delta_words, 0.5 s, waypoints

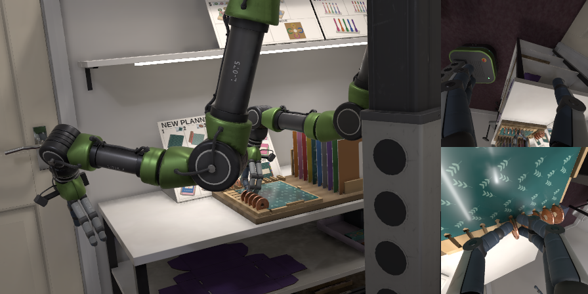R 58 455 1460, -9 90 -43, 42 -36 -83, 6, tips 0 -11 143, 12 12 146, -12 12 147. L -353 402 1087, 17 98 11, -56 0 83, 126, tips 0 75 145, 12 -74 147, -12 -74 147. Base. Camera 1295, -2 21 98, 100 8 0

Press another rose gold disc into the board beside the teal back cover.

R right 28 up 29 away 20 tipaway 2 cw 4 open 3t500498501i500501500m500501499 L right 1 up 1 tipaway 0t500501500 B500500500
